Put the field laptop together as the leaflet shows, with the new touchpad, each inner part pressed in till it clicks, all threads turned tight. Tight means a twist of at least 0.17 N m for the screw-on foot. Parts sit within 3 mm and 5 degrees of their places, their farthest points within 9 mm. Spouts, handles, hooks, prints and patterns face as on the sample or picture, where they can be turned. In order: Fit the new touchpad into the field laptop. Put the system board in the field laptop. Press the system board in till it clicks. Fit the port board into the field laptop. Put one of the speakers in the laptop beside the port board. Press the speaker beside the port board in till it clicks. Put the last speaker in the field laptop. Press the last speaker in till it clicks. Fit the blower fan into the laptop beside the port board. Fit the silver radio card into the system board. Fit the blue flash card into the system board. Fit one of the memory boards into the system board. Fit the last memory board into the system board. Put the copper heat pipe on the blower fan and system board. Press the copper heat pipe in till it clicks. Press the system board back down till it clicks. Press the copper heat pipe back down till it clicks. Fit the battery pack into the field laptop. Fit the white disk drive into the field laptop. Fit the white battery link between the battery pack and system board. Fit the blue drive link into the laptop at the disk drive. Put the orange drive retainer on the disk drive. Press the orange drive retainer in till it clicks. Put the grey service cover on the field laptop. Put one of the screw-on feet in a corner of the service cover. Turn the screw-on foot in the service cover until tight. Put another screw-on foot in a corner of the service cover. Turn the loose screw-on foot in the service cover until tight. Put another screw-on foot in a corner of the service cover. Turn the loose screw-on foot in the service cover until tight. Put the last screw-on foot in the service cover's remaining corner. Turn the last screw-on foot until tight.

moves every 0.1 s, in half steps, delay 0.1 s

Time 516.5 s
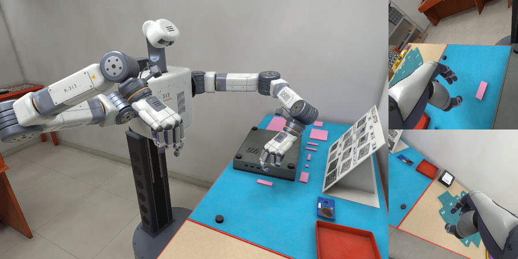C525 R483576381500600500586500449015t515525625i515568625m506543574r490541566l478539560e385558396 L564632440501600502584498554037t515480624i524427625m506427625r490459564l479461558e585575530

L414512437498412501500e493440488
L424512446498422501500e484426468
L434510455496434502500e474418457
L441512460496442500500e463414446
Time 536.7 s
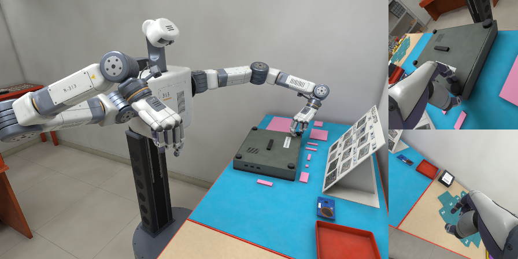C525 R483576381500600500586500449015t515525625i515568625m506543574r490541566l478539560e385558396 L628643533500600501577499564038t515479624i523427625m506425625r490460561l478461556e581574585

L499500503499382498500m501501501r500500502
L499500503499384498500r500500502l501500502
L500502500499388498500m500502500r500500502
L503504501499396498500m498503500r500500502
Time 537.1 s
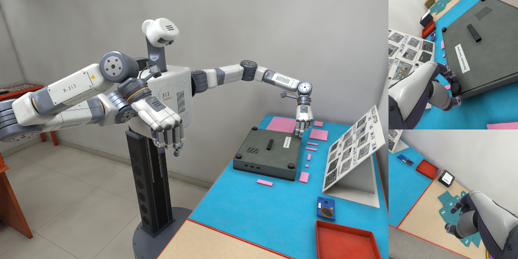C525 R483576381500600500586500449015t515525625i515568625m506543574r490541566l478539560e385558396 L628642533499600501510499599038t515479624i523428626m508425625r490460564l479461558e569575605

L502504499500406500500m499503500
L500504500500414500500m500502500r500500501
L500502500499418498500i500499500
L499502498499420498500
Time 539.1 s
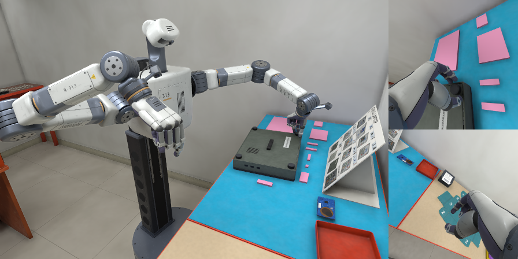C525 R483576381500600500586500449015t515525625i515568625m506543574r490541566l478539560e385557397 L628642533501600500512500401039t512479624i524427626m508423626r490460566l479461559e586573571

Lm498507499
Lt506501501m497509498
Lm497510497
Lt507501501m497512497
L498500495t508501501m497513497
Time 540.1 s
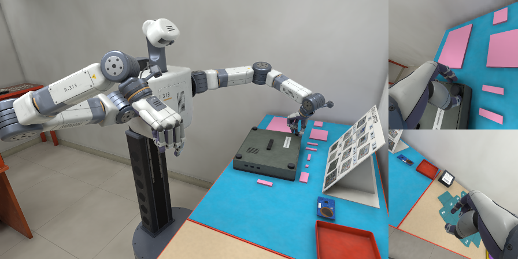C525 R483575382500600500586500449015t515525625i515568625m506543574r490541566l478539560e385557397 L628642534501600501518501402038t513478624i524427626m507423626r490460566l479461559e586573571

Lm498518494
L501498493t509502501m498518494
L503498497t507502500m498519493
L500496496t498496499i500503499m500509497
L499494494t496488498i500507499r500500497l500499498
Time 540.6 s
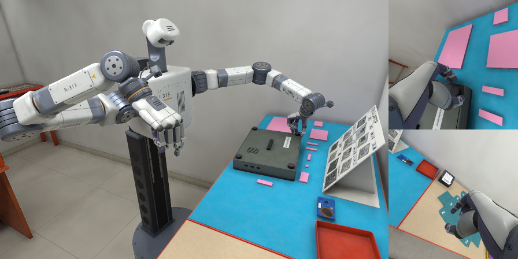C525 R483575382500600500586500449015t515525625i515568625m506543574r490541566l478539560e385557397 L628642534501600501519500402039t521480625i524427626m506424626r490460566l479461559e586573572

L497496493t494499500i500499500m501493503r500500501l500500501
L498500495i500497501r500500501l500500501
L498502495t497506501
Lt499503500i500499500
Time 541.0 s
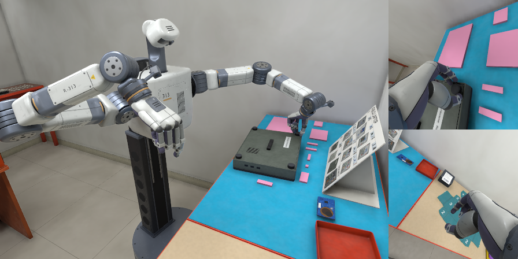C525 R483576381500600500586500449015t515525625i515568625m506543574r490541566l478539560e385557397 L628642533500600500519500402033t516476624i524429625m506429625r490460566l479461559e586573571

hold
L500500500
hold
Lt500499500
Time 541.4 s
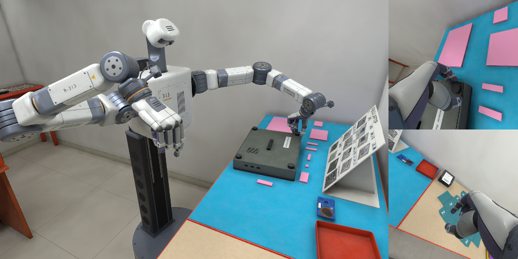C525 R483576381500600500586500449015t515525625i515568625m506543574r490541566l478539560e385557397 L628642533500600500519500402036t515479624i524428625m506428625r490460566l479461560e586573571

hold
L501500502
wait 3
L498502501t500496500i500505500m500505500
L497502503
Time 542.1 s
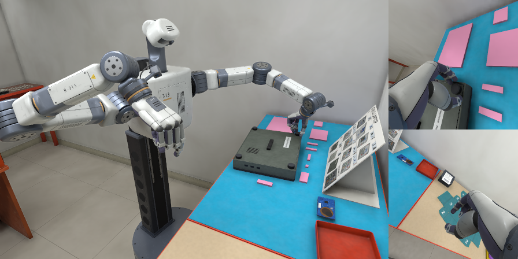C525 R483576381500600500586500449015t515525625i515568625m506543574r490541566l478539560e385557397 L628642533500600500519500402034t515478624i524429625m506429625r490460566l479461560e586573571

L497502503500502500500t500496500i500505500m500505500
Lt500496500i500505500m500505500
L500500500500504500500t500501500i500505500m500505500
L500500500500508500500i500505500m500505500
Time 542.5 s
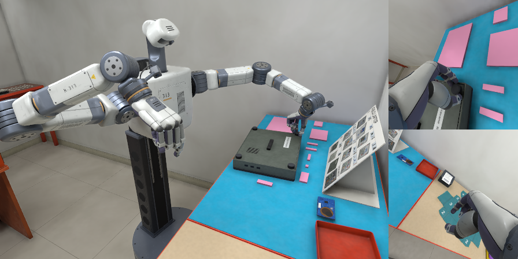C525 R483576381500600500586500449015t515525625i515568625m506543574r490541566l478539560e385557397 L627642533500600500518500402024t515475624i524435626m506436625r490460566l479461560e586573572

L500500500500528500500m500505500e498492510
L502500499500554500500i500500499m500505500
L502500499500582500500t500494499i499504499m500502499r500500499l500500499
L502500499500600500500t501487497i499507498m500504497r500500497l501500498e482490558
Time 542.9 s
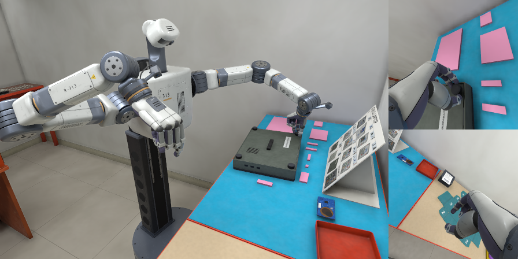C525 R483576381500600500586500449015t515525625i515568625m506543574r490541566l478539560e385558397 L627642533500600500487500401023t515476624i524437625m506439626r490460566l479461560e584571576

L502502499500610500500t501485497i499508498m500506497l501500497
L501500497500614500500t501485496i499509497m500507496r500500497
L501500497499616498500t501485496r500500497l501500497
L499500498498618501500r500500497
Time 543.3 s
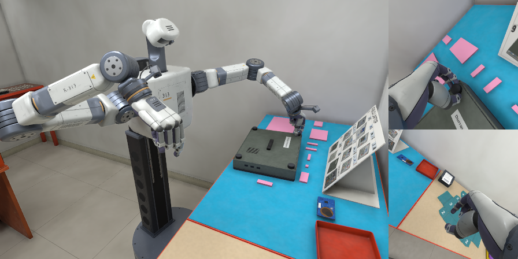C525 R483576381500600500586500449015t515525625i515568625m506543574r490541566l478539560e385557397 L628642533500600500430500429020t515473624i524437625m506439625r490460563l479461557e580571587

L499500498498618501500r500500497l501500498
L499500498500616500500r500500497l500500498
L499500498499612498500
L497500499497606499500m500508497r500499497l500499498
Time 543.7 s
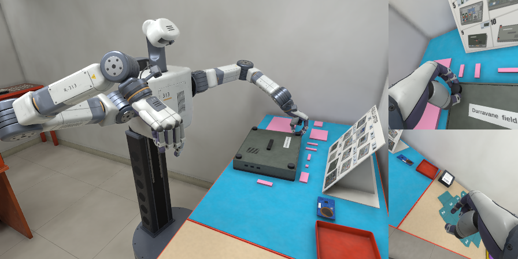C525 R483576382500600500586500449015t515525625i515568625m506543574r490541566l478539560e385557397 L628642533500600501400500498020t515473624i524437625m506439625r490460559l479461554e570574605

L497500499498594501500
L497500499498584501500
L497500499498576501500i498510497r499499499l500499499
L497498499498570501500
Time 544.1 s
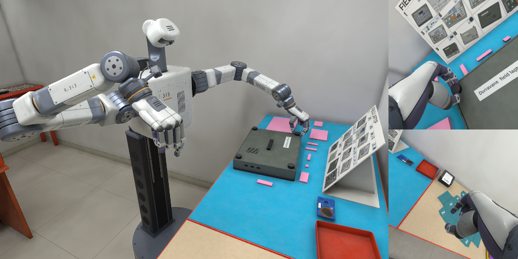C525 R483576381500600500586500449015t515525625i515568625m506543574r490541566l478539560e385557397 L628642533500600500421500561020t515472624i524437625m506438625r490459557l479460552e561577614

L497498499498568501500
L497500499501568502500t502487497r500499499l500499499
L497500499501570502500
L497500499501574502500
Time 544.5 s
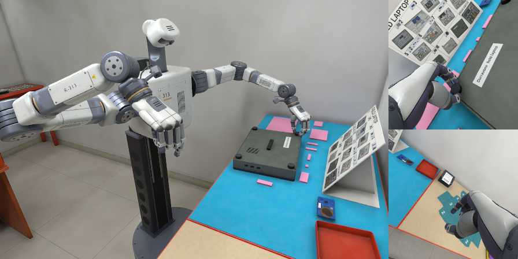C525 R483576381500600500586500449015t515525625i515568625m506543574r490541566l478539560e385557397 L628642533501600500451500587020t515473624i524437625m506438625r490458556l478459551e562577613

L496500502499582503500
Re500502500 L496500502499590503500e547484447
L496500502501602502500
L496498502501610502500
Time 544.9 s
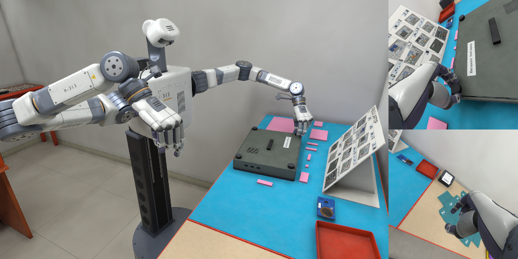C525 R483576381500600500586500449015t515525625i515568625m506543574r490541566l478539560e385558397 L628642533501600500513500599020t515473624i524437625m506438625r490458556l478458551e571574603

L496500502501616502500
L496500502501618502500e560492387
L496500502501616502500
L497498503503616501500t503486496m500507497r500499500
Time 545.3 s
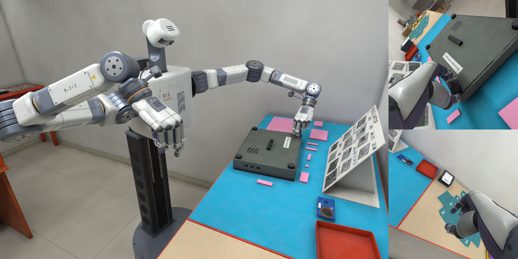C525 R483576381500600500586500449015t515525625i515568625m506543574r490541566l478539560e385557397 L627642533501600500578500562020t515473624i524438625m506438625r490458556l478458551e582573583

L499500503501616502500
L499498503500618500500e522494412
L499498503500618500500
L499498503502610499500
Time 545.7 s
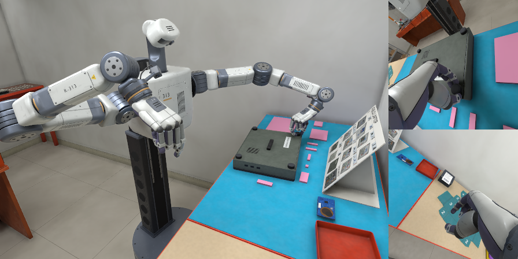C525 R483576381500600500586500449015t515525625i515568625m506543574r490541566l478539560e385558397 L627642533500600500600500490020t516473624i524438625m506439625r490457556l478458551e587572567

L499498503502574499500
L501498502500534500500
hold
hold
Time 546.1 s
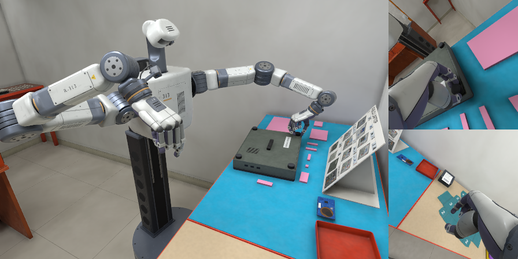C525 R483576381500600500586500449015t515525625i515568625m506543574r490541566l478539560e385558397 L627642533500600500590500457020t516473624i524438625m506439625r490457556l478458551e587572564

hold
L500500500500500500500
hold
hold
Lt501485496m499506498
L500500500500500500500
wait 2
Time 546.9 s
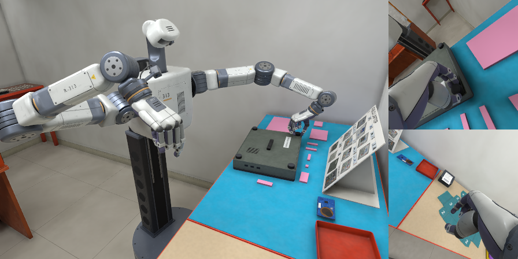C525 R483576381500600500586500449015t515525625i515568625m506543574r490541566l478539560e385558397 L627642533500600500590500456020t516473624i524438625m505439625r490457556l478458551e587572564

hold
L501500502500496500500t501489498i499507498m500504499
L501498502500494500500t500497500i500502500m500501500
L501498502500494500500t500501500i500499500m500499500
L501500502500486500500t500503500i500497500m500497500
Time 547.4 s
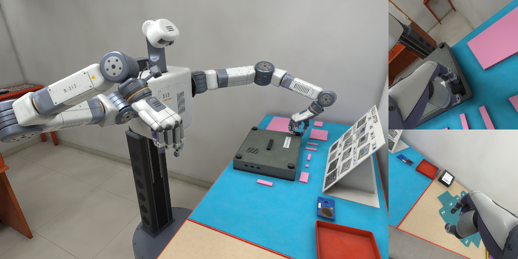C525 R483576381500600500586500449015t515525625i515568625m506543574r490541566l478539560e385558397 L627642533500600500591500459022t515475624i524437626m505438626r490457556l478458551e587572564

L501500502500452500500t501505499i500493499m500493499
L500500500500412500500t501507500i500491500m500488500r500500503l500501501
L500500500500386500500t500504500m501491500r500501504l500502505e489510555
L500500500499380498500t499500500i500497500m501496500r500504505l500501504
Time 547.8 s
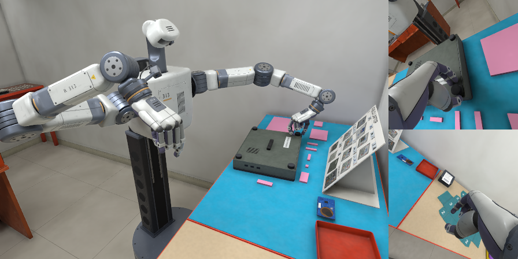C525 R483576381500600500586500449015t515525625i515568625m506543574r490541566l478539560e385558397 L627642533500600501600500505038t516481624i524428625m505428625r490457558l478460552e586574569

L500500500499380498500r500502506l501501506e473494593
L500500500498378501500t500498500r500500504
L500498500498378501500r500499503l501501504
L502498499497378499500r500500502l500500502
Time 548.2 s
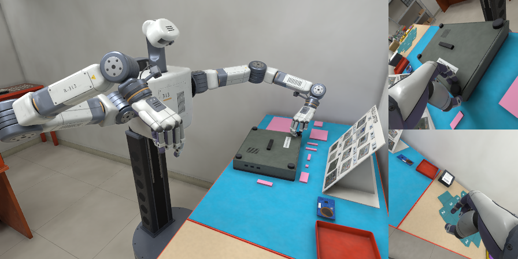C525 R483576381500600500586500449015t515525625i515568625m506543574r490541566l478539560e385558397 L627642533500600501573499568036t515479624i524428625m506427625r490459564l479461558e582573582

L500500500499378498500
L499498498497380499500r500501501
L499498498497390499500
L501500497497402499500
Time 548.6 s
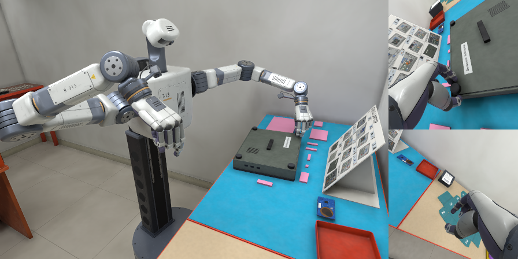C525 R483576381500600500586500449015t515525625i515568625m506543574r490541566l478539560e385558397 L628642533499600501494499600036t515479624i524428625m506428625r490460566l479461559e568575606

L499500498499410498500
L499498498499416498500
L499498498499420498500
L500500500498422501500
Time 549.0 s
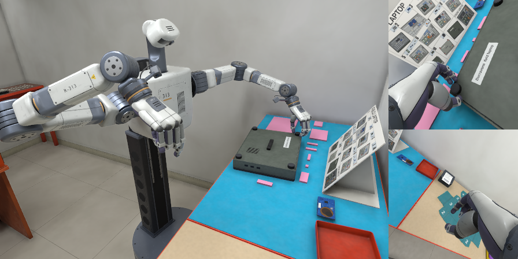C525 R483576381500600500586500449015t515525625i515568625m506543574r490541566l478539560e385558397 L628642533500600500446500584036t515479624i524428625m506428625r490460566l479461559e563577612

L500502500500422500500
L501502502500418500500
L502500499500412500500
L502500499500402500500
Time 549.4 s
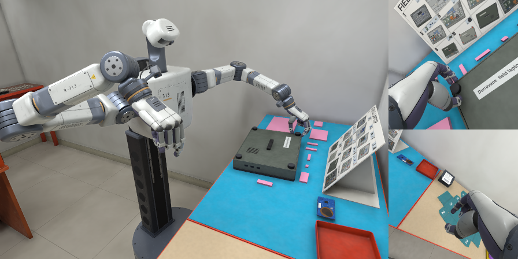C525 R483576381500600500586500449015t515525625i515568625m506543574r490541566l478539560e385558397 L627642533499600500408500539036t515479624i524428625m506428625r490460566l479461559e563577613

Re500502500 L502500499500392500500e551480443
L502500499502382499500
L503498503502378499500
L501502502503376501500
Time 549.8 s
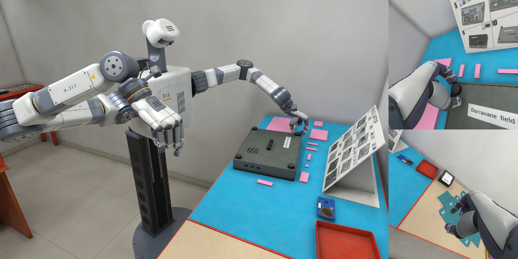C525 R483576381500600500586500449015t515525625i515568625m506543574r490541566l478539560e385558396 L628642533500600499406500467036t515479624i524428625m506428625r490460566l479461559e573573600

L499502503503378501500e557484396
L498500501501378502500
L498500501501378502500e539492404
L497500499501376502500
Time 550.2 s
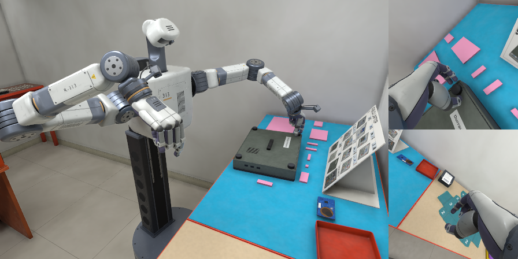C525 R483576381500600500586500449015t515525625i515568625m506543574r490541566l478539560e385558396 L628642533501600499458499409036t515479624i524428625m506428625r490460566l479461559e582571582

L499500498501378502500
L499500498501406502500
L500500500501450502500
hold
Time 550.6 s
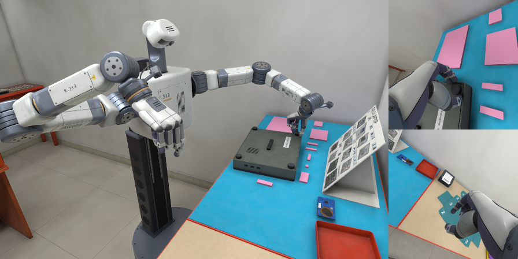C525 R483576381500600500586500449015t515525625i515568625m506543574r490541566l478539560e385558396 L628642533501600500517500401036t515479624i524428625m506428625r490460566l479461559e585573572

hold
hold
hold
Lm500501500
L499500498t500496500i500504500m500505500
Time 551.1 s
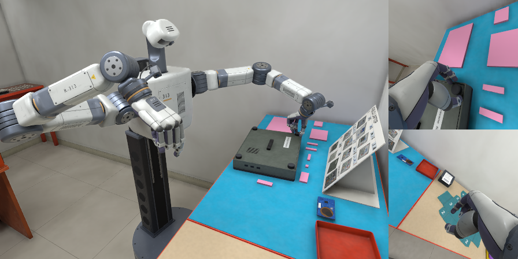C525 R483576381500600500586500449015t515525625i515568625m506543574r490541566l478539560e385558396 L628642533500600500520500402036t515479624i524428625m506428625r490460566l479461559e586573571

L499500498
L499500498500502500500t500496500i500504500m500505500
Lt500497500i500504500m500505500
L500502500500504500500t500497500i500504500m500505500
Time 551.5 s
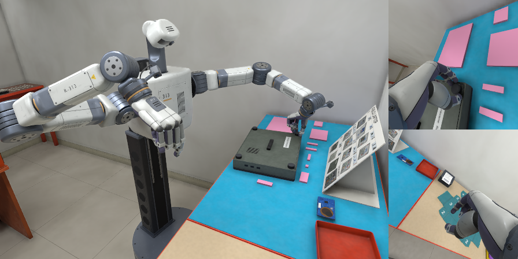C525 R483576381500600500586500449015t515525625i515568625m506543574r490541566l478539560e385558396 L627642533500600500519500402026t515474624i524433625m506434625r490460566l479461559e586573571

L500500500500508500500t500497500i500504500m500505500
L501500502500528500500t500501500i500504500m500505500
L503500501500554500500t500497499i499501499m500501499e492488527
L502500499500582500500t500490498i499503499m500503498r500499498l500500498
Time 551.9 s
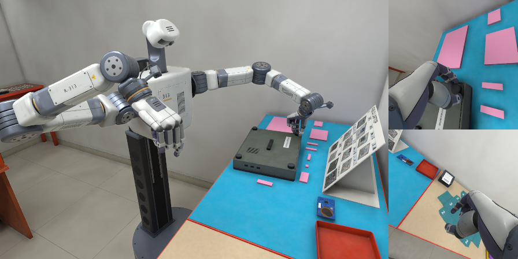C525 R483576381500600500586500449015t515525625i515568625m506543574r490541566l478539560e385558396 L627642533500600500501500400023t516475624i524436625m506438626r490460566l479461559e585572574

L502500499500600500500t500487497i499503499m500504498r500500497l501500497
L502500499500610500500i499504499e474494575
L502500499500614500500t501488497i499506499m500506498r500500497l501499497
L502500499498616501500t501487496i499506498m500507497r500500497
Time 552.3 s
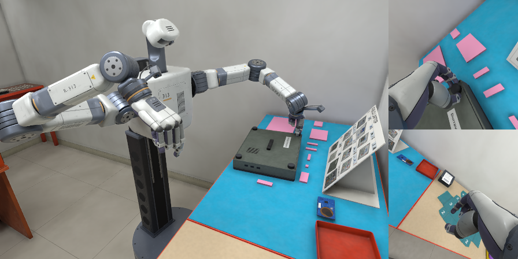C525 R483576381500600500586500449015t515525625i515568625m506543574r490541566l478539560e385558396 L628642533500600500437500422021t515472624i523436625m506437625r490460563l479460556e580571587

L502500499498618501500t501486496i499506498l500500498
L502500499497616499500r500500497l500500498
L499500498499614498500l500500498
L499500498499610498500t501485496m499507497r500499497l500499498
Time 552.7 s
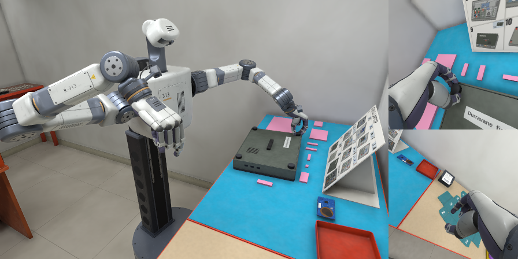C525 R483576382500600500586500449015t515525625i515568625m506543574r490541566l478539560e385558396 L628642533500600500401500488020t515472624i523436625m506437625r490460559l479460553e570575605

L499500498500604500500
L499500498498594501500
L499500498498586501500i500507498r499499499l500499499
L501498497497578499500
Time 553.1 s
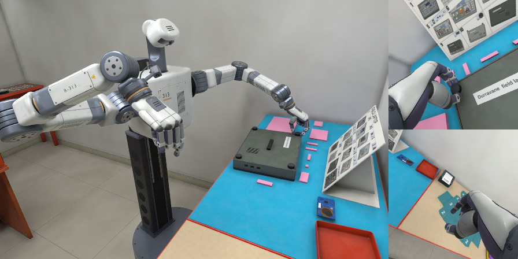C525 R483576381500600500586500449015t515525625i515568625m506543574r490541566l478539560e385558396 L628642533499600500413499550020t515471624i523436625m505437625r490459557l479459552e562577613

L501498497499574498500
L499498498499570498500r500499499l500500499
L499500498499568498500
L499500498500570500500
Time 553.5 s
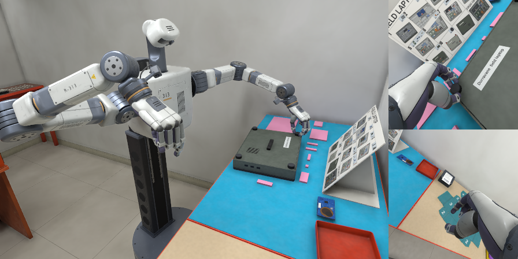C525 R483576381500600500586500449015t515525625i515568625m506543574r490541566l478539560e385558396 L628642533500600500445500584020t515472624i524436625m505437625r490458556l478458551e562577613

L499498498500574500500
L499498498500584500500
Re500502500 L499500498500592500500e545484448
L499498498500602500500
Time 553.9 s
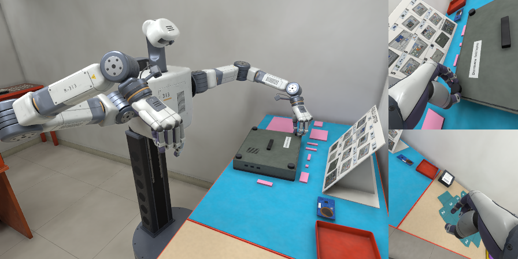C525 R483576381500600500586500449015t515525625i515568625m506543574r490541566l478539560e385558396 L628642533500600501488499599020t515472624i524436625m505437625r490458556l478458551e566576609

L499498498500610500500
L497500499498616501500e559490400
L497498499498616501500
L497498499500618500500
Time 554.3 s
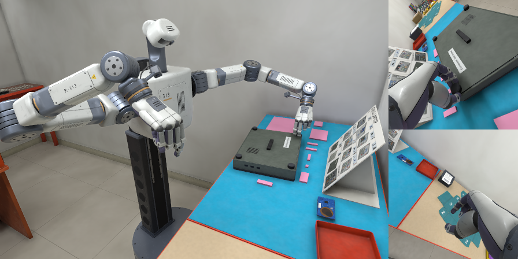C525 R483576381500600500586500449015t515525625i515568625m506543574r490541566l478539560e385558396 L628642533500600500557500582020t515472624i524436625m505437625r490458556l478458551e577574593

L497500499502618499500e540502391
L497498499502618499500
L498498501502618499500
L498498501502620499500e513490431
